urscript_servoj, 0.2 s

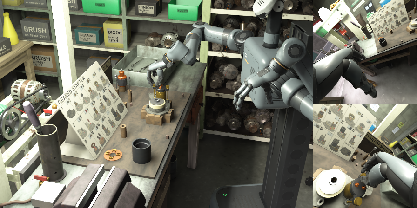R joints 63 69 -63 131 47 -97 102, 543 -172 963, 4 -2 -100, 88 -48 4, 6, tips 16 35 123, 25 60 125, 6 57 124, -13 42 57. L joints -40 66 101 139 114 -107 23, 248 422 1176, 0 1 -100, -100 0 0, 96, tips 17 13 122, 29 -106 123, 6 -107 125, -18 -107 121. Torso joints 587. Base. Camera 676 1584 1848, -7 -87 -49, -100 8 -1
servoj([1.1026, 1.2016, -1.0998, 2.2949, 0.8184, -1.6931, 1.7839]) # right
rq_move(239) # right
set_thumb([0.016, 0.035, 0.123]) # right
set_index([0.025, 0.060, 0.125]) # right
set_middle([0.006, 0.057, 0.124]) # right
set_ring([-0.013, 0.042, 0.057]) # right
servoj([-0.6943, 1.1503, 1.7616, 2.4252, 1.9882, -1.8629, 0.4041]) # left
rq_move(0) # left
set_thumb([0.017, 0.013, 0.122]) # left
set_index([0.029, -0.106, 0.123]) # left
set_middle([0.006, -0.107, 0.125]) # left
set_ring([-0.018, -0.107, 0.121]) # left
set_torso([0.587])
set_base([0.000, 0.000, 0.0000])

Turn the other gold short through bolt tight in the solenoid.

servoj([1.1273, 1.1357, -1.1090, 2.2552, 0.8331, -1.8058, 1.8840]) # right
rq_move(255) # right
set_thumb([0.019, 0.047, 0.120]) # right
set_index([0.024, 0.054, 0.123]) # right
set_middle([0.006, 0.052, 0.122]) # right
set_ring([-0.013, 0.043, 0.057]) # right
set_base([0.000, 0.000, 0.0006])
